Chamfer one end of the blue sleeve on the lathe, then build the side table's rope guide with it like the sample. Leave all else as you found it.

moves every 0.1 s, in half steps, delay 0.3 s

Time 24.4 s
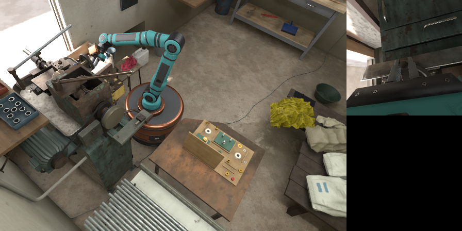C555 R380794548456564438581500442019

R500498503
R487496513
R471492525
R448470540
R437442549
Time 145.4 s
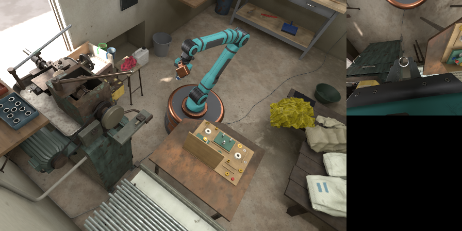C555 R545759502484597482587504450024

R581528418514496489500
R584532412517494489500
R587532410519494488500
R590534408520494487500
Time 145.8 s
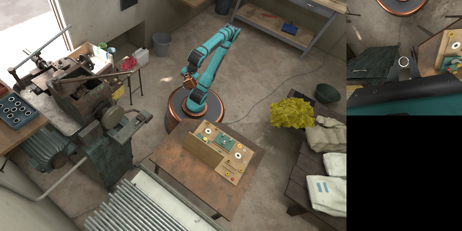C555 R558764488490599491589505454024

R592534406520494487500
R594534405520494487500
R592534406519494488500
R592534406519494488500
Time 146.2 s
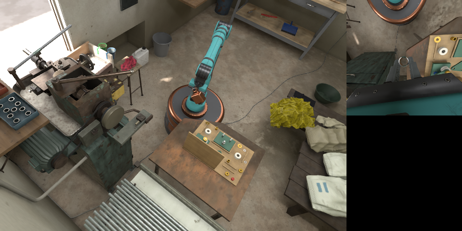C555 R571769474495600501590505457024

R592534406519494488500
R593534408520494487500
R593532408520494487500
R592532406519494488500
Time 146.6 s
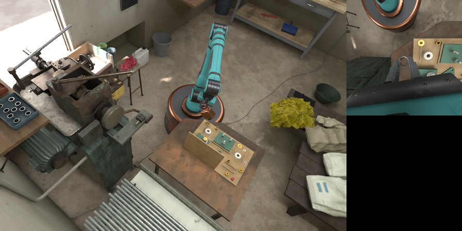C555 R587775457501599513592504462024

R590534408519494488500
R590536408519496488500
R589536409520494487500
R586540408521494489500
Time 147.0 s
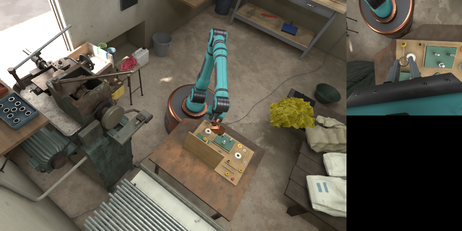C555 R604781441506596526594503466024

R580546411524494489500
R567546420521494491500
R551540438518496494500
R532524463511496494500
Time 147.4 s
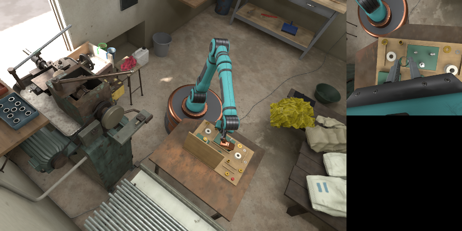C555 R619788424511592538595501470024

R515510483
hold
hold
hold
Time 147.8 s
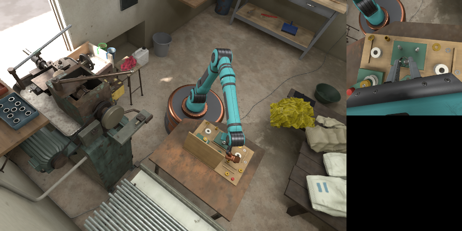C555 R628795413513587548596500473024

hold
hold
R497498502
hold
hold
R500496503
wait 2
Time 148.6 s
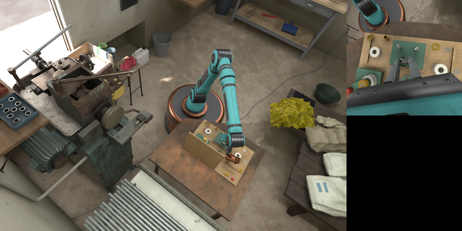C555 R628795413514587548596500473024

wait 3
R500516503
R501536504
R501548504
R500548503
R500546503
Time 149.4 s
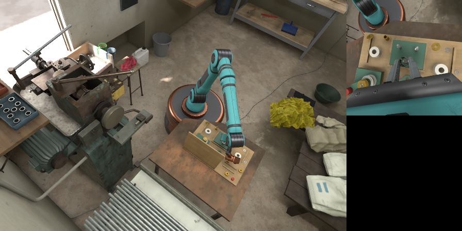C555 R628798413514587548596500473024

R500544503
R500534503
R500522503
hold
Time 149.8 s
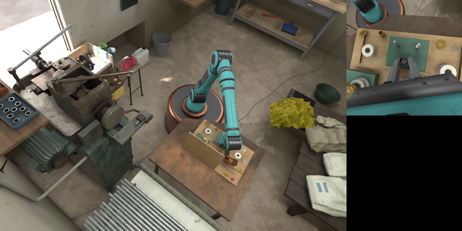C555 R628806413514587548596500473024

hold
hold
R500500503500500500518
hold
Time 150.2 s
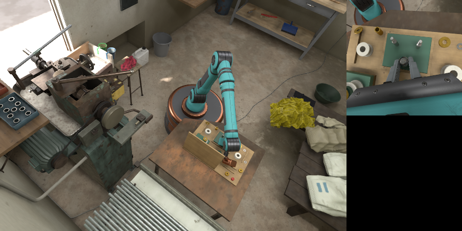C555 R628810413514587548596500473024

hold
hold
R498484501497498500500
R498464501496494501500
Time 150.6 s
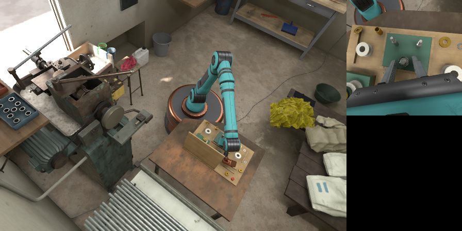C555 R628811413513587548596500473042

R507446502488488501500
R522440503484480502500
R540450502477472500500
R552470503474468500500
R561488501473466498500
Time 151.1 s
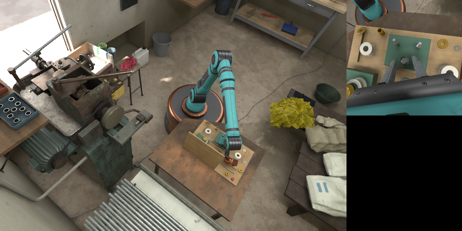C555 R628806413512588546597500476042

R564496501473466498500
R566496500473464498500
R567498502472464496500
R567498502472466496500
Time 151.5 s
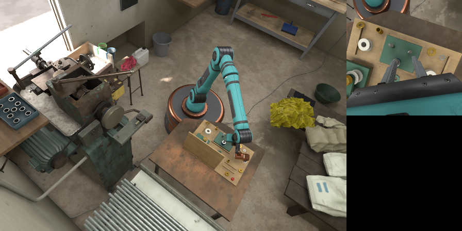C555 R638800413503595532600497498042

R565500503474466495500
R561514501475466497500
R557534502475468497500
R542550503479474496500
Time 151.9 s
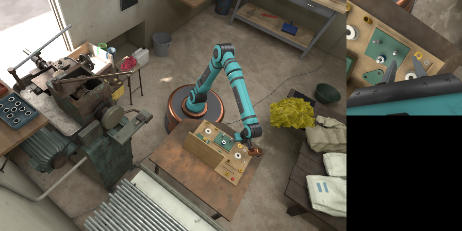C555 R648800413499598518598497517042

R524556502485482497500
R508548501
R501528502
R498508501499500498500
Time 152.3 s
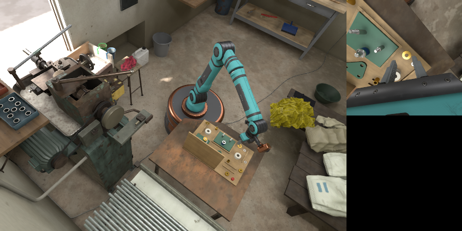C555 R659805413499600503593500537042

hold
R500498503
hold
R500498503
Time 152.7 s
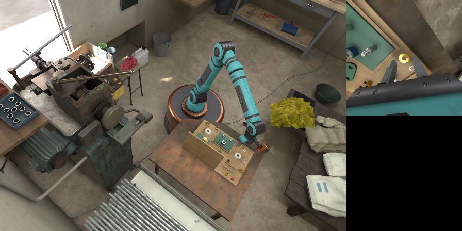C555 R660812412500600500591500541042

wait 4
R500508503
R500518503
R500526503
R500524500
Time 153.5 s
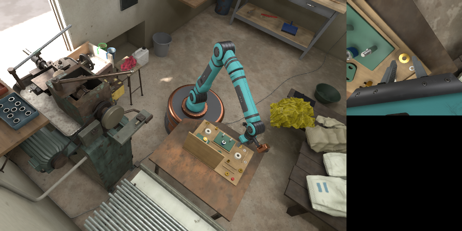C555 R660812412500600500591500540042

R500516500
hold
hold
R500500503500500500485
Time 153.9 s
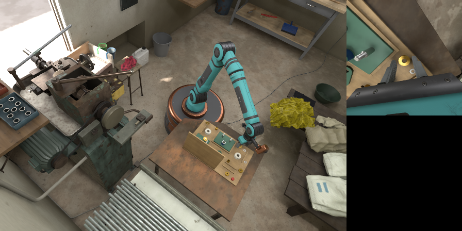C555 R660816412500600500591500540042

hold
hold
hold
R500496503500500500495
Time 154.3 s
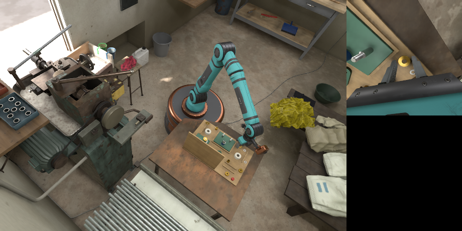C555 R660817412500600500591500540031

R500474503
R498446504
R488410507
R470394513
R436412522
R408446531
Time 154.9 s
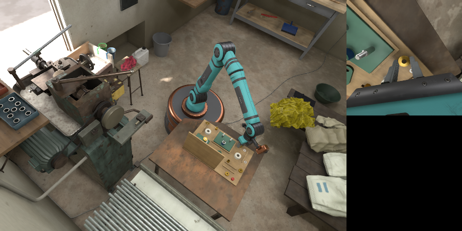C555 R660811412500600500591500540030

R405484530
R426504525
R458510515
hold
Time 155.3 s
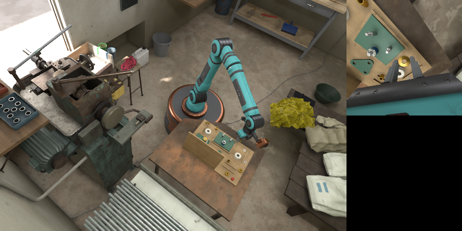C555 R650798415500600500591500540030

hold
hold
hold
hold
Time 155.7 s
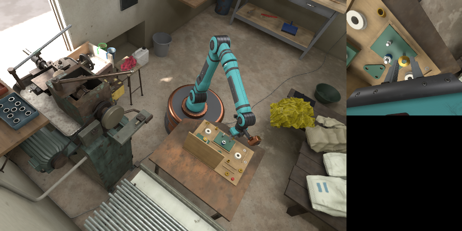C555 R640800418500600500591500540030

hold
R500504500
R502510499
R502522499
R500528500
R500534503
R500534503
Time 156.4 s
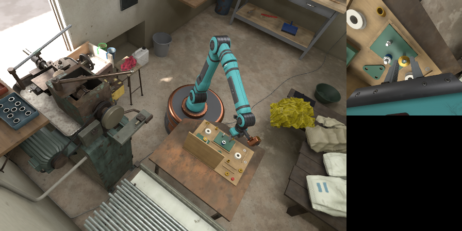C555 R641801418500600500591500540030

R500534503
R500534503
R500528503
R500520503
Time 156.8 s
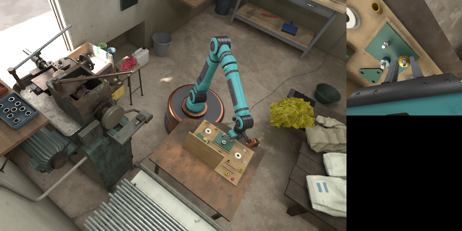C555 R641807418500600500591500540030

hold
hold
hold
R498500501500500500512
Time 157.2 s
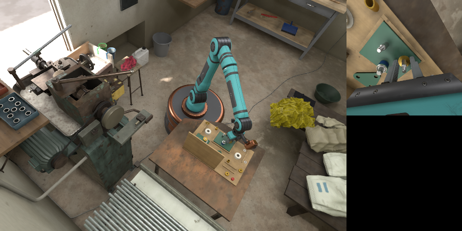C555 R641812418500600500591500540030

hold
hold
hold
R501494502
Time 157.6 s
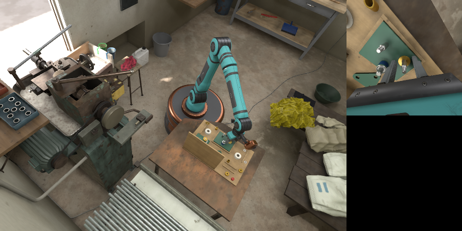C555 R641813418500600500591500540042

R501472502497502500500
R498448504496506498500
R485428519490514497500
R465424537485522497500
R440444564479530496500
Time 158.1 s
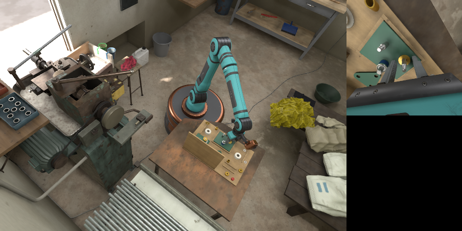C555 R641811418500600500592500540042

R421472581476536496500
R411492594476538498500
R408498596476538498500
R408498596476538498500
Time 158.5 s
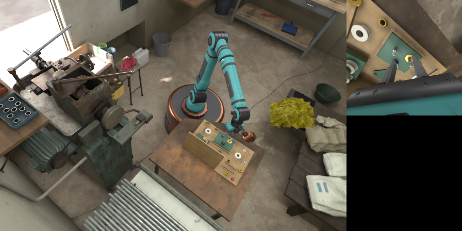C555 R632799427502599488597501523042

R408500596476538498500
R411514591474536500500
R419530582477534500500
R447550556483526501500
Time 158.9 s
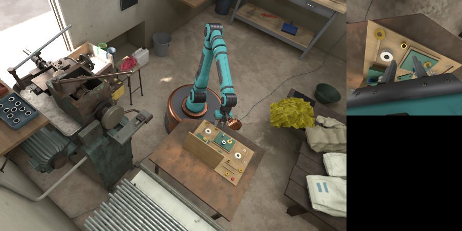C555 R617799442500597475600501502042

R474558528491516502500
R493544508
R500522500498502501500
hold
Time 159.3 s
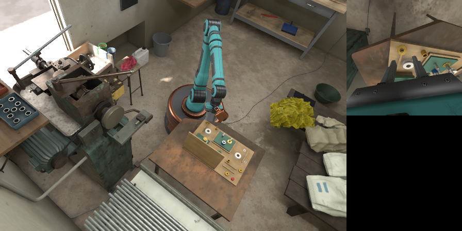C555 R605805455494593463599499483042

R501498502
hold
hold
hold
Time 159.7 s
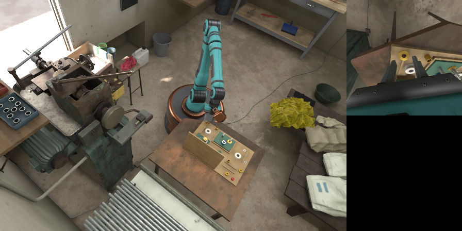C555 R604810455493592462598500481042

R503498500
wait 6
R501510502
R503522500500498500500
R502530499
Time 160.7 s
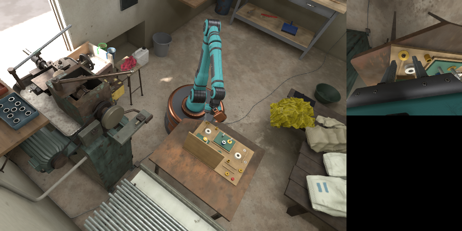C555 R605810455493592462598500481042

R500528500
R501518502
hold
R501500502
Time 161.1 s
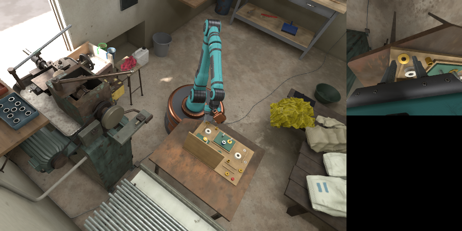C555 R605814454494592462598500482042

hold
hold
R501498502498500501485
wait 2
R500498500500500500495
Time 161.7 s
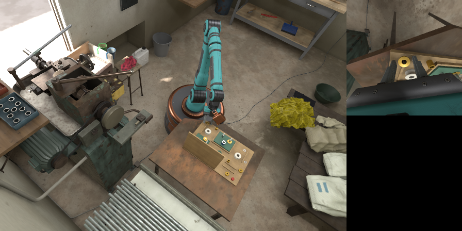C555 R605815455494592463598500482042

R500486500
R501466502503500500500
R504440499504498499500
R510416493509498498500
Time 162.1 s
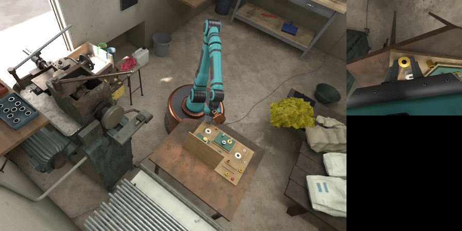C555 R605815455493592462598500482030

R523414474516496498500
R545432450523496497500
R566460429528496496500
R576484416530494497500
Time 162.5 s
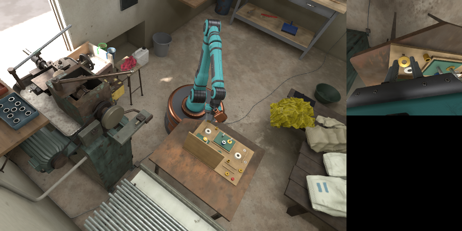C555 R605807454494593464599500483030

R578494415529494495500
R578498417531494494500
R569502429526496495500
R551510445522496496500
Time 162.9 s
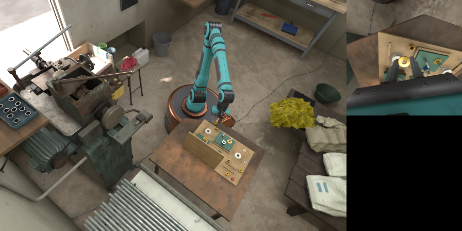C555 R615798443496598479599501486030

R531512468516496498500
R513508487509498498500
hold
hold
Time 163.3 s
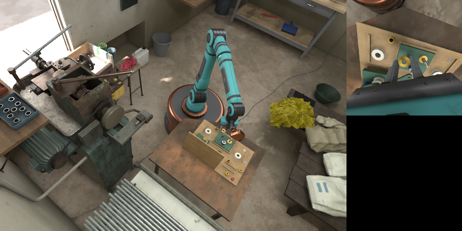C555 R628799429499600498599500489030

hold
hold
hold
hold
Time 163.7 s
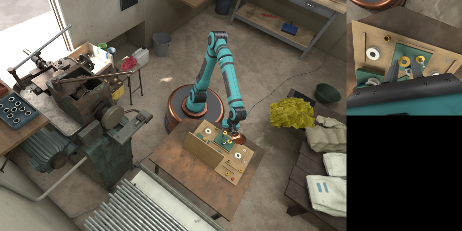C555 R629800427500600500599500490030

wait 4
R497504500
R498510497
R498522497
R499528498
R498534501
R500534503
R500536503
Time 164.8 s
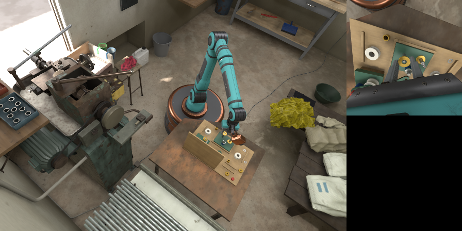C555 R629802427500600500599500490030

R500534503
R498526501
R500518503
R500508503
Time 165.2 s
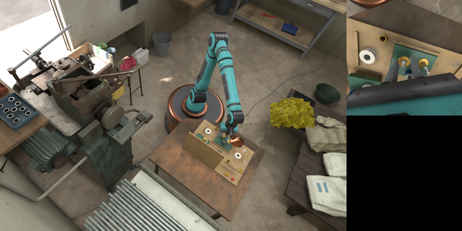C555 R629809427500600500599500490030

R500502503
hold
hold
R500500503500500500510
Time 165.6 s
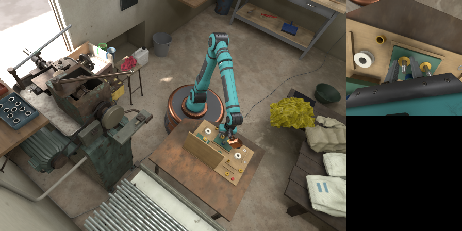C555 R628813427500600500599500490030

R500500503500500500508
hold
hold
R500488503
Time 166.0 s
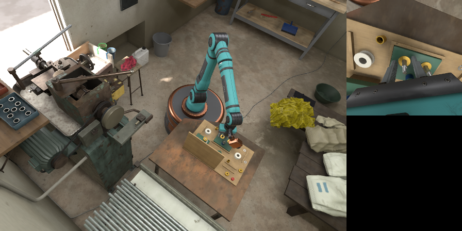C555 R628813427500600500599500490040

R500468503500498500500
R498442507500494500500
R492422516500486500500
R484428535500478500500
R474454558500470500500
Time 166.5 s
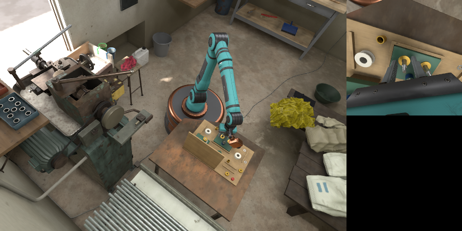C555 R628811427500600500599500490038

R465486575500464500500
R462510582500460500500
R470526566500466500500
R483542541500478500500
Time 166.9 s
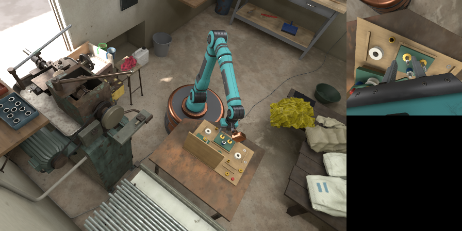C555 R625799433500600500600500505038

R493542518500490500500
R498526507
hold
hold
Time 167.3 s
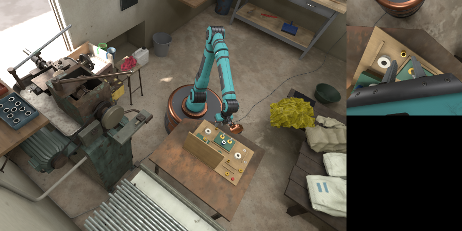C555 R621804443500600500597500523038

hold
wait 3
R500514500500500500490
R500528500
R498538501
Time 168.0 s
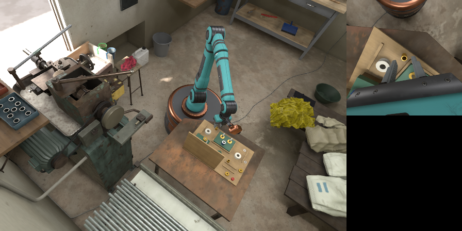C555 R620807444500600500597500524038

R500536503
R500524503
hold
hold
